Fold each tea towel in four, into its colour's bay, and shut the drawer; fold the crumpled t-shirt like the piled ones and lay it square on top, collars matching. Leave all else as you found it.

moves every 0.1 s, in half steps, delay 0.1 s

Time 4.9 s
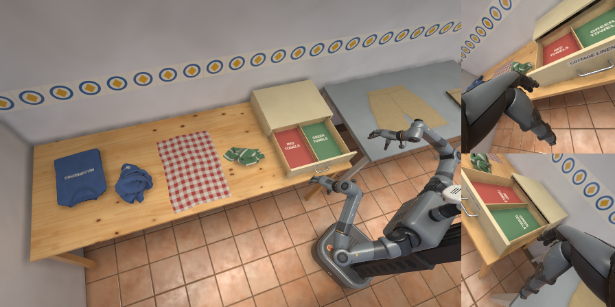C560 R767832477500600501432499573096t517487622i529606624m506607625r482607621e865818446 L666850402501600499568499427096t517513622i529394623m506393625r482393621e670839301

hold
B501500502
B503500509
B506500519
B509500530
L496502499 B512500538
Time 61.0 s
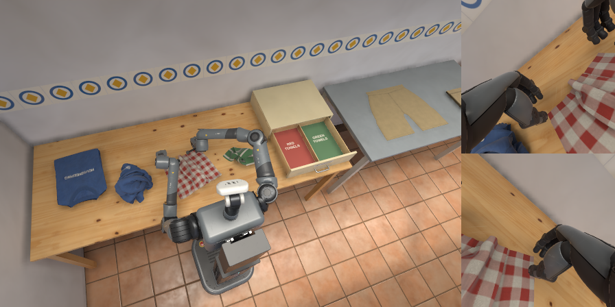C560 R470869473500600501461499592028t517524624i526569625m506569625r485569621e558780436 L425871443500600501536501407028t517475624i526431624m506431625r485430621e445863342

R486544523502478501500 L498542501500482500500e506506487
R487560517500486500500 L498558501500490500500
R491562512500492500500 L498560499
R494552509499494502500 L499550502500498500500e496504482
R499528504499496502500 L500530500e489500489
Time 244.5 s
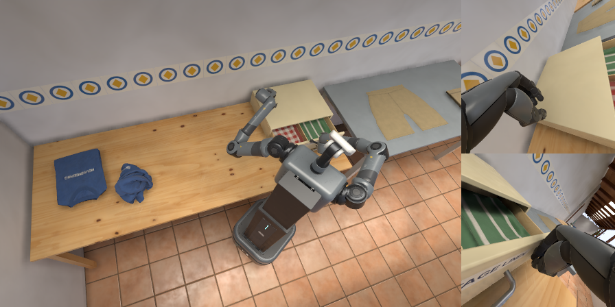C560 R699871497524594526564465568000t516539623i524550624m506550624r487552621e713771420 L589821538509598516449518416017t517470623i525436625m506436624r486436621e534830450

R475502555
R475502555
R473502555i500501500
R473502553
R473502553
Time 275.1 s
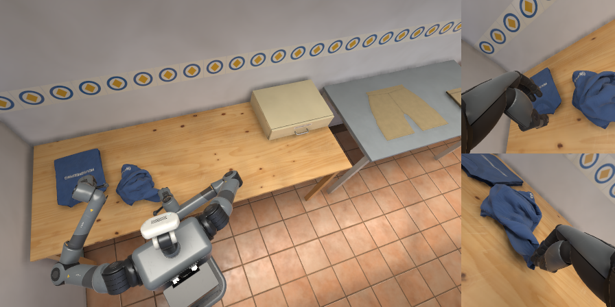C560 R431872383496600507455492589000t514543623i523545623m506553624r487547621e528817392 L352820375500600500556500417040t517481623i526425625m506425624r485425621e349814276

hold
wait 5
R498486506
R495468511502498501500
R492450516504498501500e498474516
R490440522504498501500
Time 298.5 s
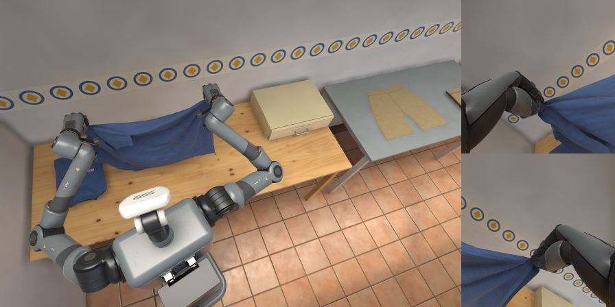C560 R491720449487591540473458586000t514543623i523545623m506553624r487547621e563747372 L367729408488591540527542413000t517457624i524442623m506448626r487451620e354752301

R506494502 L502504499
hold
R501498498
hold
hold
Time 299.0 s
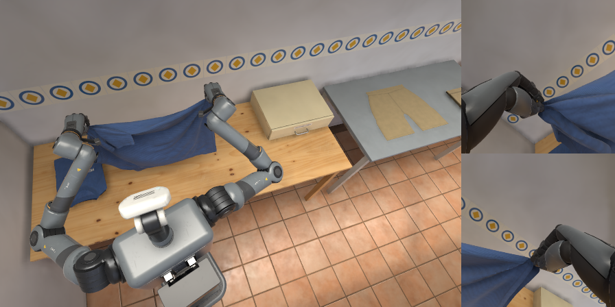C560 R493719449487590541473457586000t514543623i523545623m506553624r487547621e563747372 L367730408488591540527542413000t517457624i524442623m506448626r487451620e354752300

hold
hold
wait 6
R502500499
R506500502
R510498503
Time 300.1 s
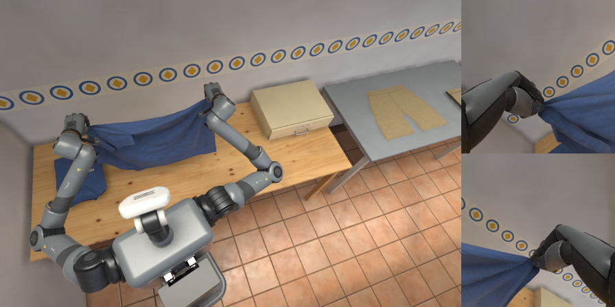C560 R493719449487590541473457586000t514543623i523545623m506553624r487547621e563747372 L367730408488591540527542413000t517457624i524442623m506448626r487451620e354752300

R512498503
R512500503
R512500503
R512498503 L498500499
R512498503
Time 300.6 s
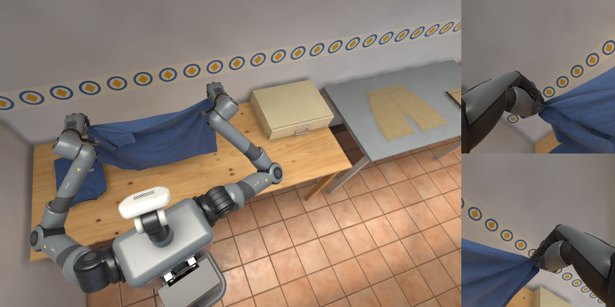C560 R495719450487590541473457586000t514543623i523545623m506553624r487547621e563748371 L367730408488591540527542413000t517457624i524442623m506448626r487451620e354752300

R512500503
R512500503
R512498503
R512498503
R512500501
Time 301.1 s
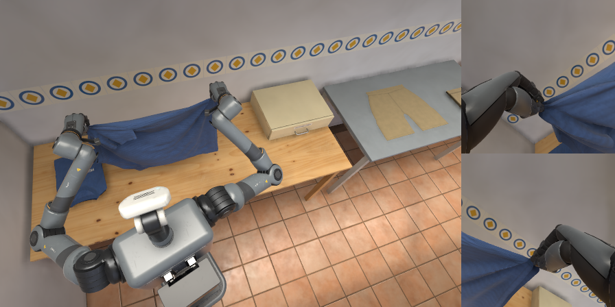C560 R498719451487590541473457586000t514543623i523545623m506553624r487547621e563749370 L367730408488591540527542413000t517457624i524442623m506448626r487451620e354752300

R510500501
R510498503
R512498503
R512500503
R512500503 L498500499
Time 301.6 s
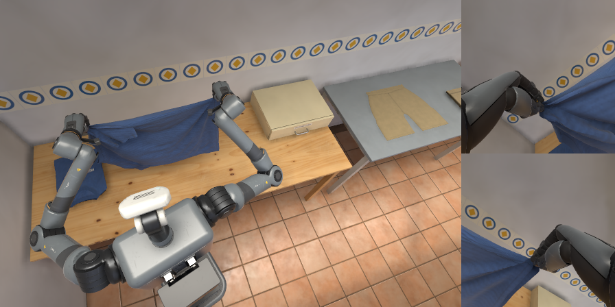C560 R501719452487590541473457586000t514543623i523545623m506553624r487547621e563750370 L367730408488591540527542413000t517457624i524442623m506448626r487451620e354752300

R512498503
R512498503
hold
hold
hold
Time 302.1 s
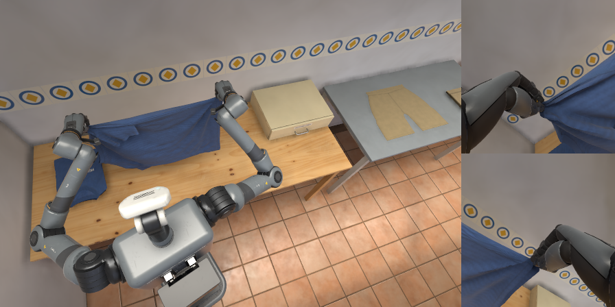C560 R504719453487590541473457586000t514543623i523545623m506553624r487547621e563751369 L367730408488591540527542413000t517457624i524442623m506448626r487451620e354752300

hold
hold
hold
hold
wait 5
B495500502
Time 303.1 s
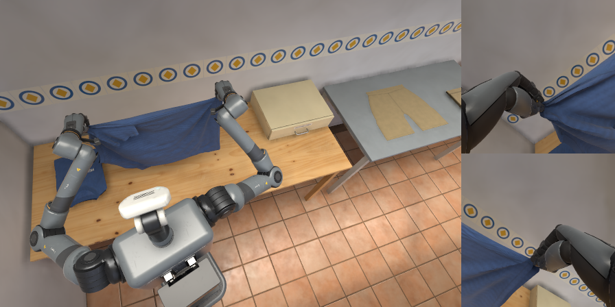C560 R504719453487590541473457586000t514543623i523545623m506553624r487547621e563751369 L367730408488591540527542413000t517457624i524442623m506448626r487451620e354752300

B483500507
B467500512
B454499517
B446499520
R512490476 L511486476503498503500 B443499521
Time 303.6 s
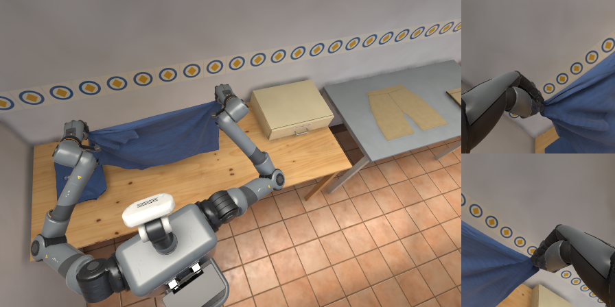C560 R504720446486591539470458586000t514543623i523545623m506553624r487547621e568751362 L369732397487591539530541414000t517457624i524442623m506448626r487451620e361752287

L506492487 B444499519
L501502504500500500500 B451499518
L494508515 B462499514
B477500508
B490500500
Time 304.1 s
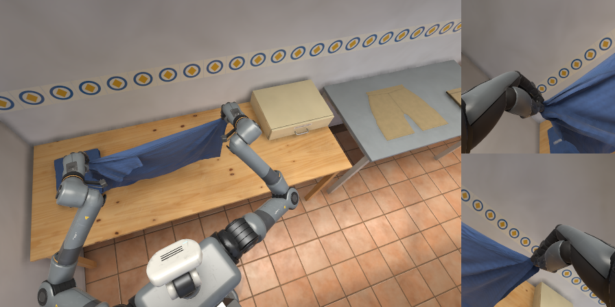C560 R511718422483590540465457583000t514543623i523545623m506553624r487547621e578751346 L380729363483590540536543417000t517457624i524442623m506448626r487451620e377752257

B491500487
R497502505 B480500471
R509498496 L507496498 B466501453
B455502440
L531484477 B449503431
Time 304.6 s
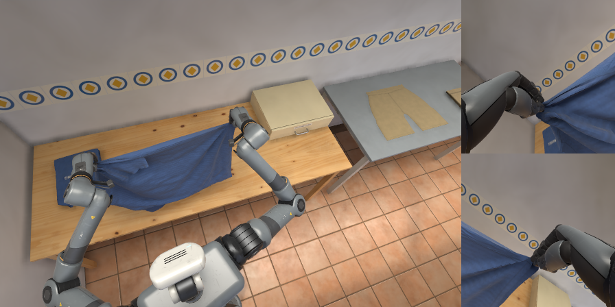C560 R524720417487591539470459586000t514543623i523545623m506553624r487547621e590751332 L389732367487591539531541414000t517457624i524442623m506448626r487451620e384752256

B446503430
R511494480502502501500 L509492482 B448503433
B454503441
B464502453
L475514522 B476501470
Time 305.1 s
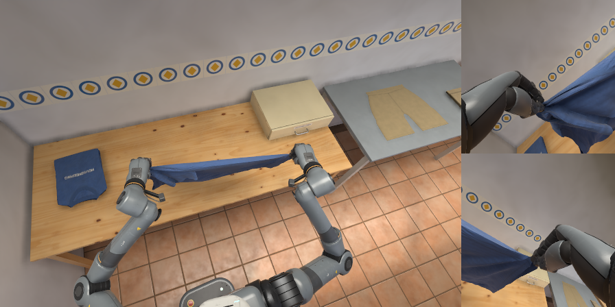C560 R585718375496590543493456590000t514543623i523545623m506553624r487547621e622751284 L442728361495590543508543410000t517457624i524442623m506448626r487451620e404752262

R484506523 L482510520 B490501489
R493502512 L491504510
hold
L499500498
hold
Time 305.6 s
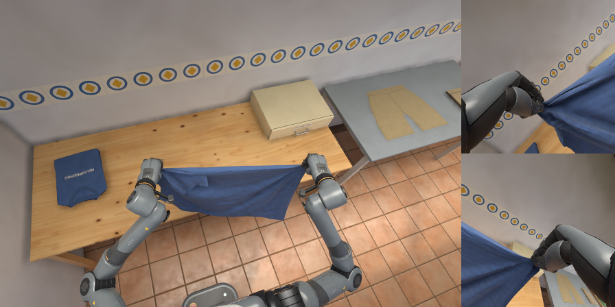C560 R593719370499590543497457590000t514543623i523545623m506553624r487547621e628751273 L448730362498591542503542409000t517457624i524442623m506448626r487451620e408752262

R502498494
hold
hold
hold
hold
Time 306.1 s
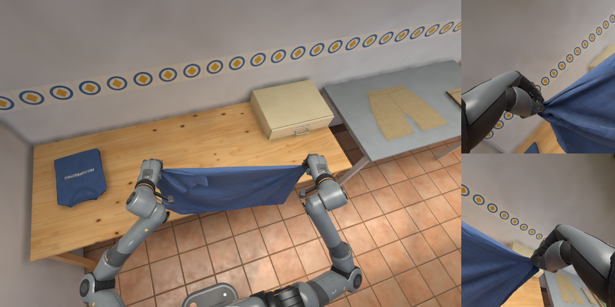C560 R593719369499590543497457590000t514543623i523545623m506553624r487547621e628751273 L449730361498591542503543410000t517457624i525442623m506448626r487451620e408752261

B500500500
hold
hold
hold
hold
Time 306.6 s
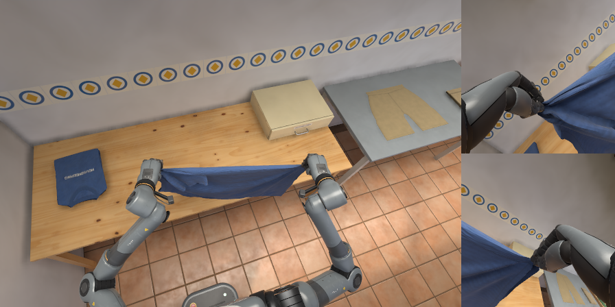C560 R593719369499590543497457590000t514543623i523545623m506553624r487547621e628751272 L448730362498591542503542410000t517457624i524442623m506448626r487451620e408752261

hold
hold
hold
hold
hold
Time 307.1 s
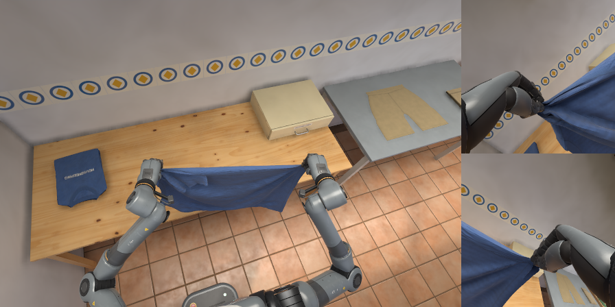C560 R593719369499590543497457590000t514543623i523545623m506553624r487547621e628751272 L448730362498591542503542409000t517457624i525442623m506448626r487451620e408752261

hold
hold
hold
hold
hold
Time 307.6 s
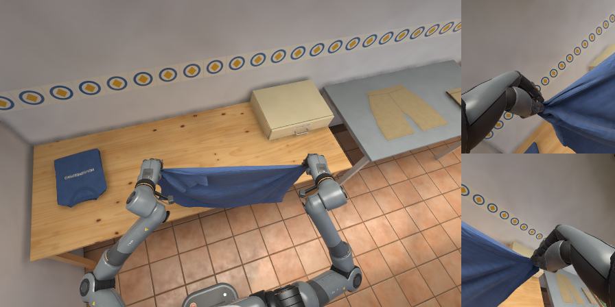C560 R593719369499590543497457590000t514543623i523545623m506553624r487547621e628751272 L448730362498591542503542409000t517457624i525442623m506448626r487451620e408752261

hold
hold
hold
hold
hold
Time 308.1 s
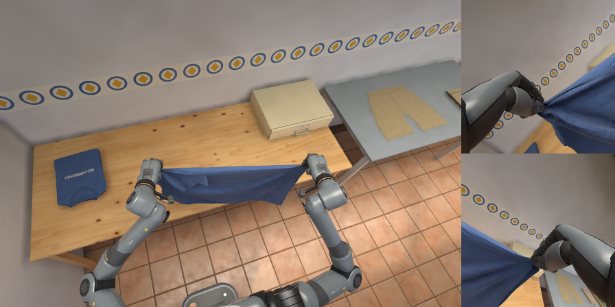C560 R593719369499590543497457590000t514543623i523545623m506553624r487547621e628751272 L448730362498591542503542410000t517457624i524442623m506448626r487451620e408752261

hold
hold
hold
hold
hold
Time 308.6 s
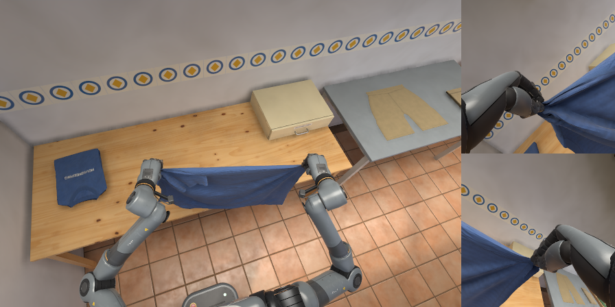C560 R593719369499590543497457590000t514543623i523545623m506553624r487547621e628751272 L448730362498591542503542410000t517457624i524442623m506448626r487451620e408752261

hold
R488498499500498500500 L489498487500498500500
R473498499500494500500 L476498473500494500500
R459496497500490500500 L463498459500490500500
R449496497500488500500 L455498451500488500500
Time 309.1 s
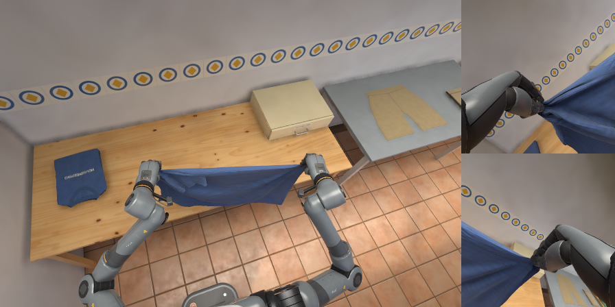C560 R590719369498591542496457590000t514543623i523545623m506553624r487547621e628750273 L446730359498591542505542410000t517457624i525442623m506448626r487451620e407753259

R445498498500488500500 L452500446500488500500
R446498500500488500500 L452500446500488500500
R446500502500486500500 L455500444500488500500
R443504504500486500500 L457504443498488501500
R442510507500488500500 L457510443498488501500
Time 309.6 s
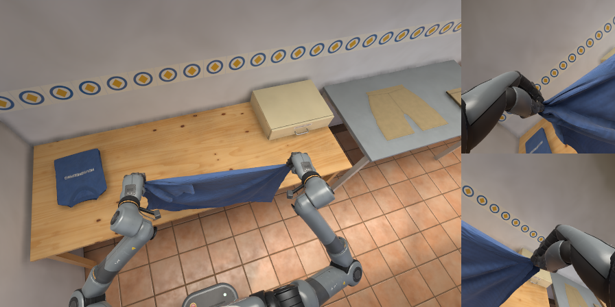C560 R576718369493591542485458589000t514543623i523545623m506553624r487547621e627747277 L434730345493590542515543411000t517457624i524442623m506448626r487451620e401756248

R442514507500488500500 L455514443500488500500
R445518506500488500500 L459520446500488500500
R450524501500490500500 L463524451498490499500t505466481
R459532499500492500500 L470532459498492499500
R466542497498494499500e501504496 L474542466496494499500
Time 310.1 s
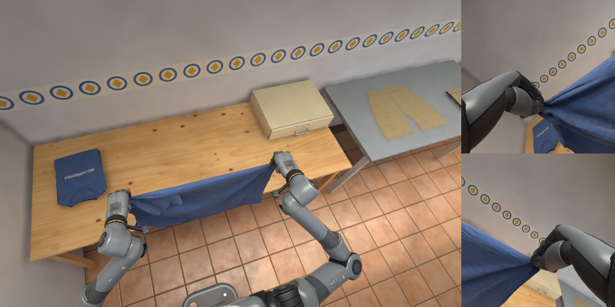C560 R560723371489591540476458588000t514543623i523545623m506553624r487547621e626744281 L423734331489591541525542413000t517457624i524442623m506448626r487451620e398762233

R470554496496496499500 L479554472494496500500
R474564497496496499500 L482564474494496500500
R478570498496496501500 L483570479496496499500
R482572497496496499500 L488572484496496499500
R490570499496496499500 L494570490494498498500
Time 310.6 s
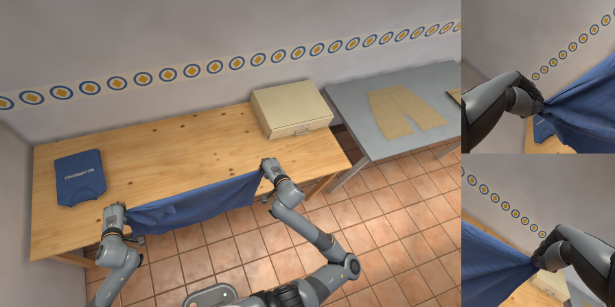C560 R552738371488592537472461588000t514543623i523545623m506554624r487547621e626748280 L417750323488592537529539412000t517457624i524442623m506448626r487451620e401769217

R495568503494498498500 L497568495494498498500
R497568505494500498500 L499566498496500499500e513512466
R498570506496500499500 L499566498496500499500e513510466
R497570503496500499500 L499568498494500498500
R498568501496500499500 L499566498494500498500
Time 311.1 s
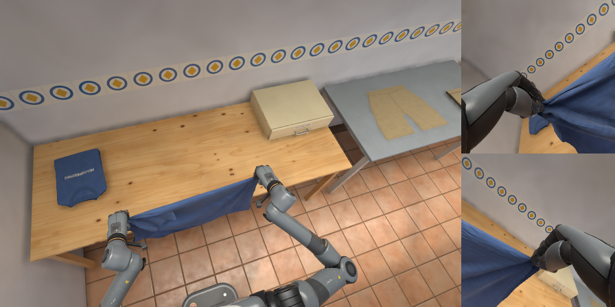C560 R550757371489594533470466589000t513543623i523545623m506554624r487547621e625754276 L416768321488594533530535411000t517457623i524442623m506448626r487451620e405773207

R499568504496500499500 L498566499496500499500
R499568504496500499500 L500566500496500499500
R498568506497500497500 L500568500497500497500
R498568506497500497500 L499566502497500497500
R498568506496500499500 L499566502496500499500
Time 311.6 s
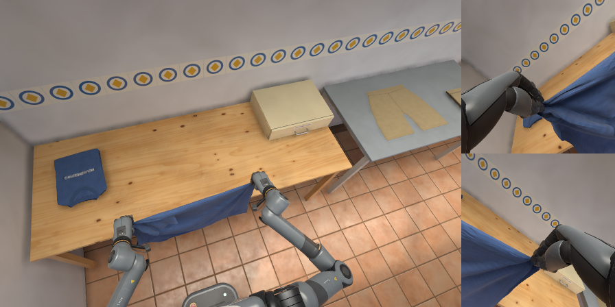C560 R550776372490595529469470590000t513543623i523545623m506554624r487547621e623760273 L416786321490595529531530410000t517457623i525442623m506448626r487451620e409777202

R499570504496500499500e492518492 L499566502496500499500
R499568504496500499500 L499566502496500499500
R499566504 L499562502
R499554504498500499500 L498552501498500499500
R499542504 L498540501
